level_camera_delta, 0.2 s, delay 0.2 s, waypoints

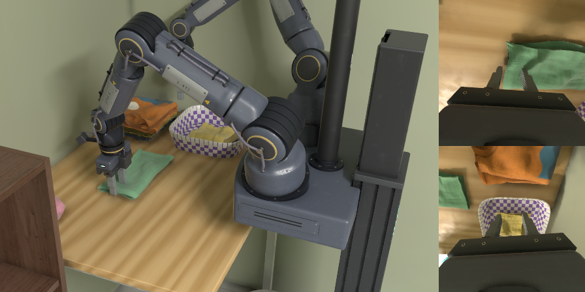R -98 708 1673, 0 100 0, 22 0 98, 44. L -258 837 1303, 4 99 11, 35 -12 93, 41. Base. Camera 866, 1 48 88, 100 -3 0

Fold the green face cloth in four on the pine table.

R500500500500499500500 L500504500500502501500 B500500501
